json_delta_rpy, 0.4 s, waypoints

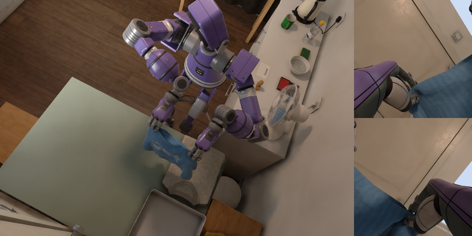R 538 26 1249, 50 0 -87, 87 0 50, 1, tips 19 33 124, 22 50 125, 4 47 126, -13 47 122. L 538 223 1249, 50 -1 -87, -87 0 -50, 0, tips 18 -44 122, 26 -60 126, 4 -59 127, -13 -53 122. Base. Camera 976 194 2426, -41 -9 -91, -55 82 16

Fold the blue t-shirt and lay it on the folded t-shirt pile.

{"right": {"position": {"x": 0.5, "y": -0.3, "z": -0.1}, "rotation": {"roll": 0.1, "pitch": 0.0, "yaw": 0.1}, "grip": 0.00, "thumb": {"thumb_x": 0.7, "thumb_y": 33.5, "thumb_z": -15.3}, "index": {"index_x": -3.6, "index_y": -22.5, "index_z": -11.7}, "middle": {"middle_x": 1.8, "middle_y": -11.5, "middle_z": -6.7}, "ring": {"ring_x": 0.0, "ring_y": -0.2, "ring_z": -0.1}}, "left": {"position": {"x": 0.6, "y": -0.2, "z": 0.1}, "rotation": {"roll": 0.1, "pitch": 0.0, "yaw": 0.1}, "thumb": {"thumb_x": 1.7, "thumb_y": -24.4, "thumb_z": -13.3}, "index": {"index_x": -6.0, "index_y": 21.0, "index_z": -9.3}, "middle": {"middle_x": 0.7, "middle_y": 13.1, "middle_z": -6.6}, "ring": {"ring_x": 0.2, "ring_y": 1.1, "ring_z": -0.4}}, "base": {"forward": -1.7, "left": -0.2, "turn_left": 0.8}}
